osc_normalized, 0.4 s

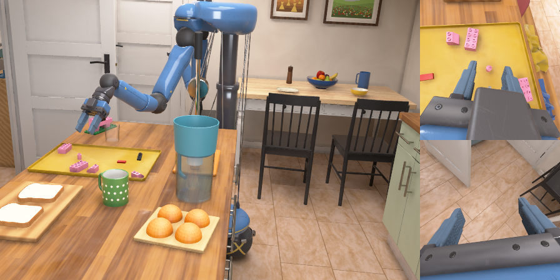R 311 -540 100, 43 -60 -67, -54 -77 34, 94. L 367 826 115, 20 69 -69, 96 -28 0, 46. Base. Camera -237 2289 599, 8 -95 -32, -99 -10 5

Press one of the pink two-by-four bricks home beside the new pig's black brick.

[0.000, 0.000, 0.000, 0.000, 0.000, 0.000, -1.00, -0.106, 0.530, -0.215, 0.062, -0.024, 0.025, 0.01, 0.000, 0.000, 0.000]
